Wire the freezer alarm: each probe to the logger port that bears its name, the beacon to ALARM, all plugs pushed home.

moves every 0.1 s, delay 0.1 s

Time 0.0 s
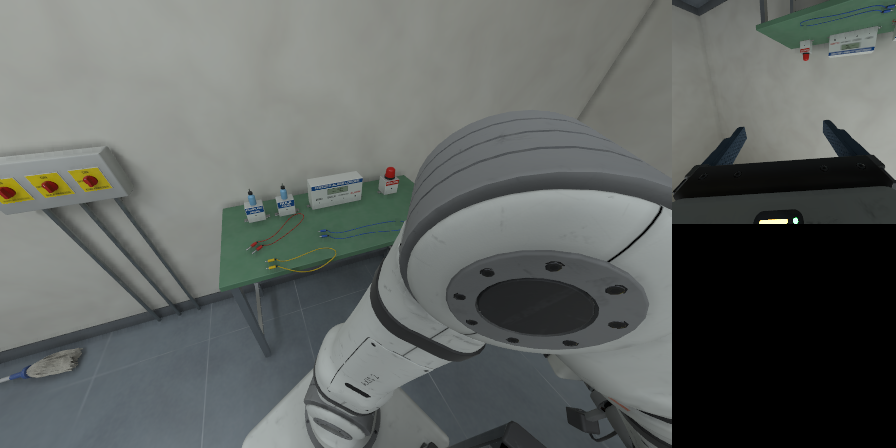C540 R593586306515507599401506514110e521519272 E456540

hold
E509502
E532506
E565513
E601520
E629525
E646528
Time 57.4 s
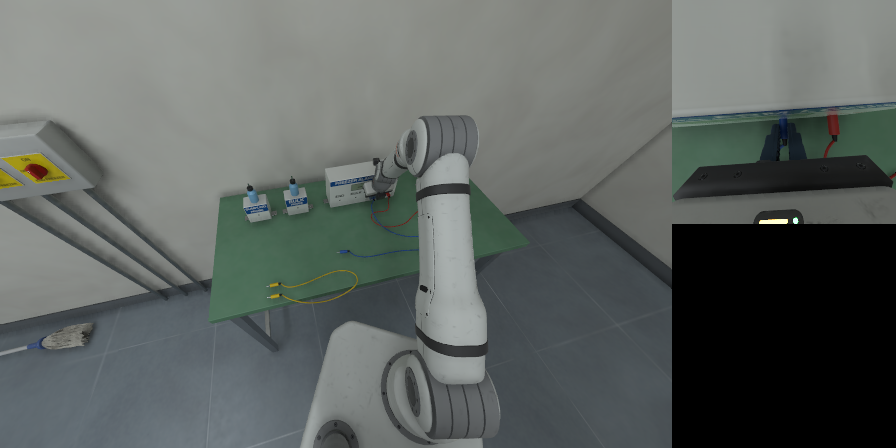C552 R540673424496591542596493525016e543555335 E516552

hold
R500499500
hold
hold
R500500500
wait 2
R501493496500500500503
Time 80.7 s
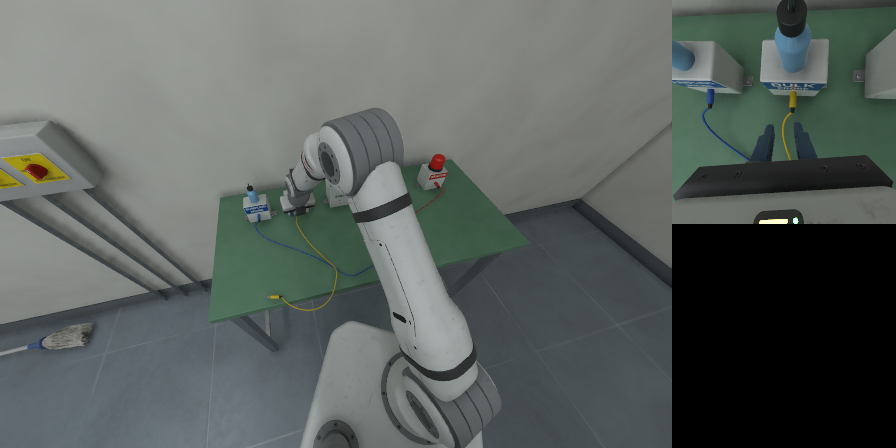C552 R461663390479592532591507541027e507544315 E516552

R492498452501479499500
R492498452501479499500
R492498452501479500500
R493499452501479500500
R493498452501479500500
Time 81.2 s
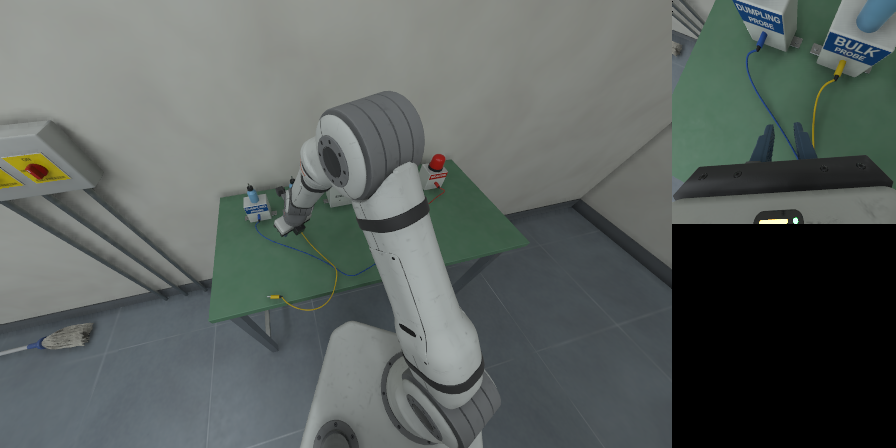C552 R457662364468592524568505573027e508534303 E516552

R492498451501479500500
R492498452501479500500
R492499452502479500500
R492499452502479500500
R493500452501479500500
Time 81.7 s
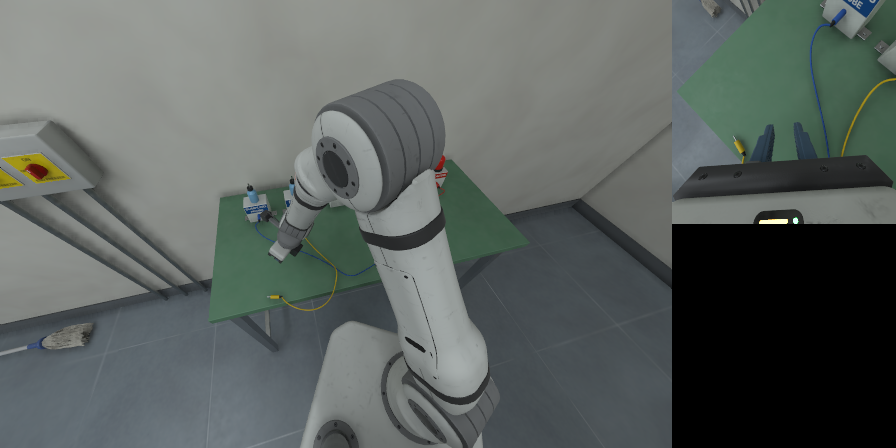C552 R453661342462591515542503591027e508530295 E516552

R493506453501479500500
R494514457501479500500
R495525465501480500500
R497531475501482500500
R499528487501487500500
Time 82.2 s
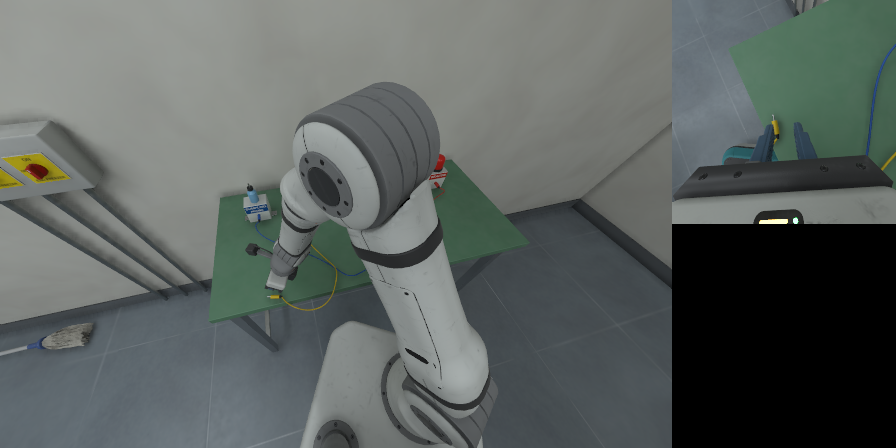C551 R450666321459591503508500600027e504530291 E516552

R500519495500493500500
R500509499500497500500
hold
R500500500
hold
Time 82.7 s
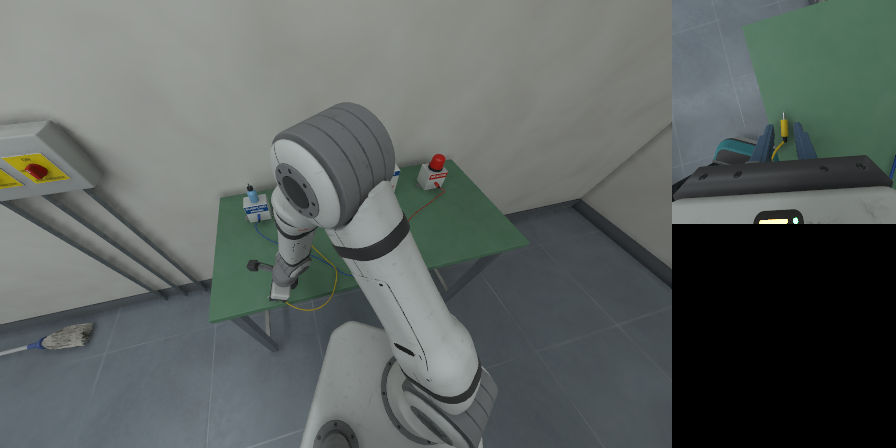C552 R449674317459591498495500600027e498535295 E516552

hold
R501507500500501500500
R501514499500502500500
R501518499500502500500
R500516500
R500511500500501500500
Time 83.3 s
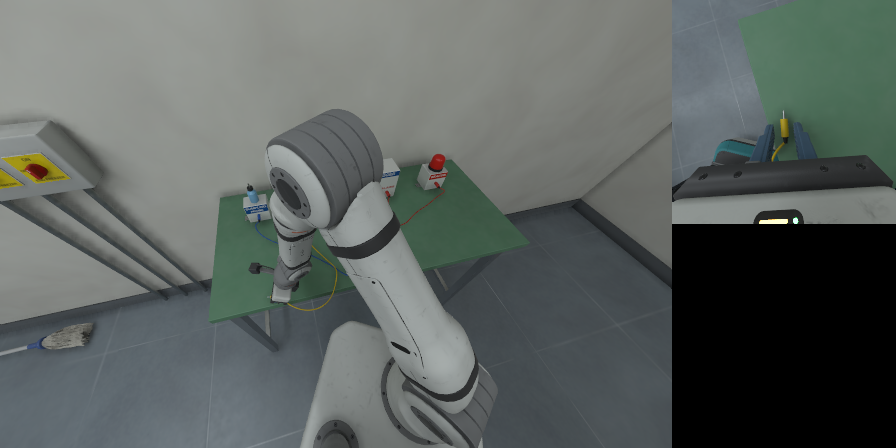C552 R449679317459591499497500600027e496538297 E516552

R500507500
hold
hold
R500501500500500500473
hold
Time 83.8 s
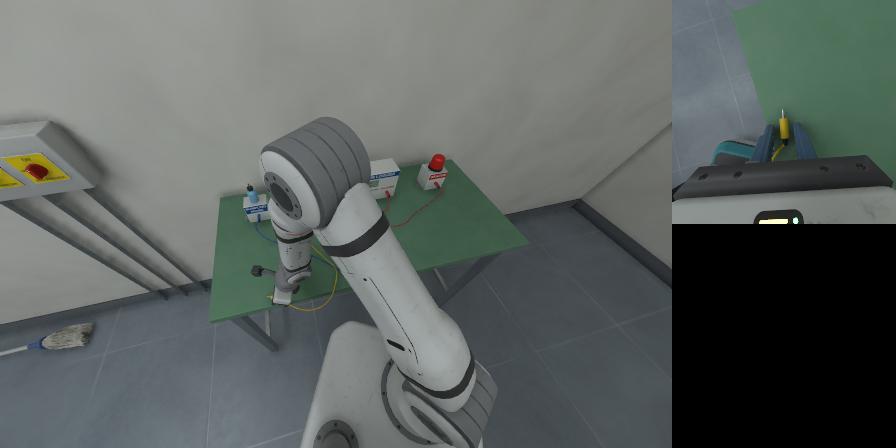C552 R449682317458591500498500600027e493540299 E516552

hold
hold
hold
hold
hold
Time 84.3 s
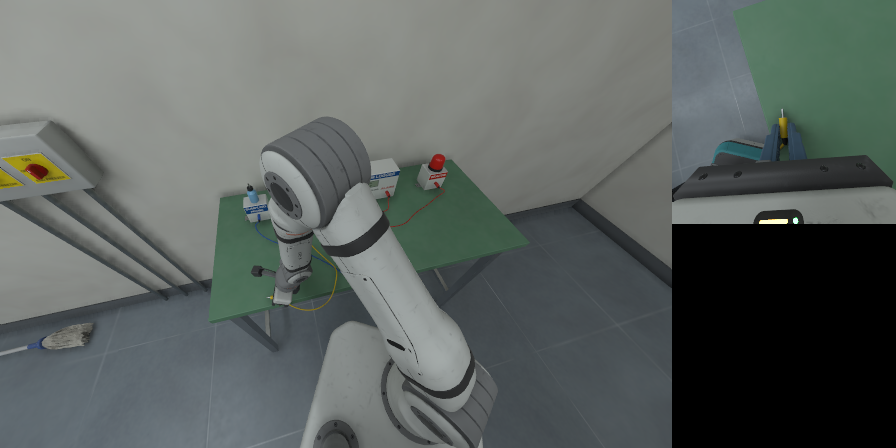C552 R449682317458591499498500600010e493540299 E516552

hold
R499493501
R500483502
R505469506500503500500
R512461513500507500500
R521464526500513500500
R529473537500516500500
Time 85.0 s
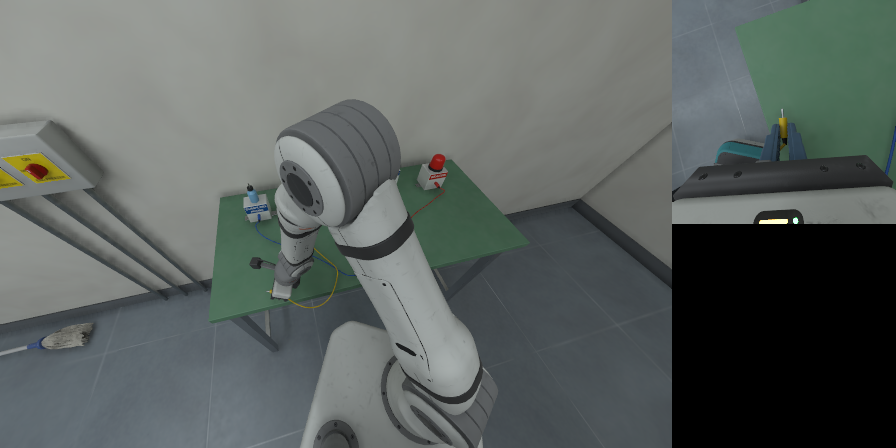C552 R452672319458591501502500600010e501533294 E516552

R536485545500518499500
R539493547501518499500
R540498547501519499500
R539500546501519499500
R539501546501519499500
